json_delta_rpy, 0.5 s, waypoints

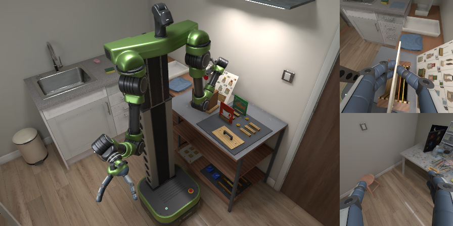R 473 -558 458, 71 -50 -50, -57 -82 0, 126, tips 0 -75 146, 12 74 147, -12 74 147. L -184 570 342, -69 -22 -69, -22 97 -9, 0, tips 0 7 145, 12 -8 147, -12 -8 146. Base. Camera 1058 -683 1331, -64 45 -63, 60 80 -4

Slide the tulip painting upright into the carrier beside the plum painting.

{"right": {"position": {"x": -0.2, "y": 0.1, "z": 0.1}}, "left": {"position": {"x": 0.6, "y": -0.8, "z": -13.2}, "thumb": {"thumb_x": 0.0, "thumb_y": -27.2, "thumb_z": -17.0}, "index": {"index_x": 0.0, "index_y": 27.9, "index_z": -16.0}, "middle": {"middle_x": 0.0, "middle_y": 26.8, "middle_z": -16.8}}}
